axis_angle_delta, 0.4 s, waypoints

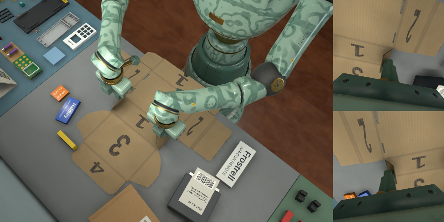R 548 -99 63, 1 1 -100, -3 100 1, 0. L 546 114 63, 0 0 -100, -1 100 0, 0. Base. Camera 791 317 935, -32 -26 -91, -65 76 1

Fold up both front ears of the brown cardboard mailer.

right position: -5.0 -5.5 1.1; rotation: -0.39 0.92 0.07 0.2; gripper: 0.0
left position: -5.3 5.2 1.2; rotation: 0.31 0.92 0.23 0.2
base: 0.0 0.0 0.0
